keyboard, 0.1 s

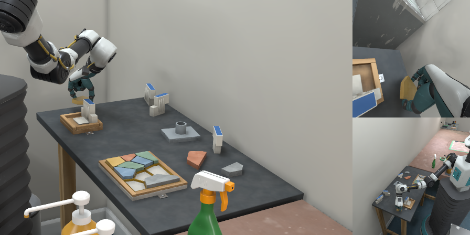R -307 712 1999, 8 98 20, -92 0 38, 32, tips 15 14 124, 15 78 125, 7 44 66, -10 40 59, -21 40 53. Camera 764, 2 36 93, 100 -4 0

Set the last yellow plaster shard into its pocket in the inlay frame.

> x15 ring 0 1 -1 little 0 1 -1
